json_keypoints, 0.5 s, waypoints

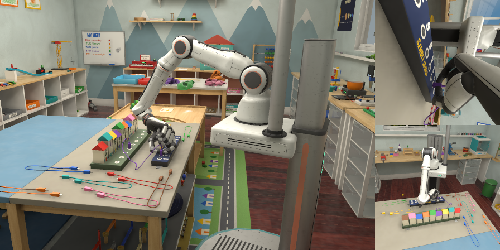R 446 129 798, -29 76 -59, -95 -28 11, 0, tips 21 54 152, 26 81 156, 9 64 89, -15 61 79, -31 59 72. Base. Camera -274 1303 1338, 43 -86 -28, -89 -45 2
{"arm": {"points": [481.2, 38.1, 868.1, 455.8, 131.6, 796.7, 436.7, 126.0, 798.9], "thumb": [20.8, 53.8, 152.4], "index": [25.8, 80.7, 156.2], "middle": [9.1, 63.7, 88.6], "ring": [-14.7, 61.1, 79.2], "little": [-31.4, 59.4, 72.1]}, "base": [0.0, 0.0, 0.000]}

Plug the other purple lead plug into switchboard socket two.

{"arm": {"points": [481.7, 37.5, 871.1, 456.0, 131.8, 800.7, 436.5, 125.9, 802.9], "thumb": [28.1, 80.1, 138.0], "index": [31.7, 55.0, 138.8], "middle": [9.1, 63.3, 88.8], "ring": [-15.1, 61.7, 78.8], "little": [-30.7, 59.3, 72.1]}, "base": [-0.1, 0.4, 0.000]}
